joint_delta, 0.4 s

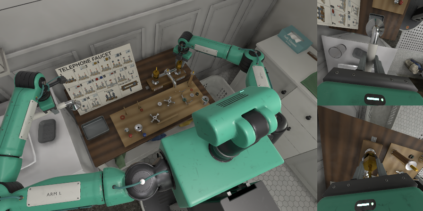R joints 77 34 -88 72 -99 81 96, 705 -242 129, 0 0 -100, -84 -55 0, 35. L joints 103 79 -94 105 -85 98 -57, 505 498 343, 0 0 -100, -99 -13 0, 23. Torso joints 738. Base. Camera -6 270 1141, 41 -23 -88, -38 -92 7

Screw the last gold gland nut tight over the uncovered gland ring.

R497500505496502501574512 L501500501500501501500477 B500500500
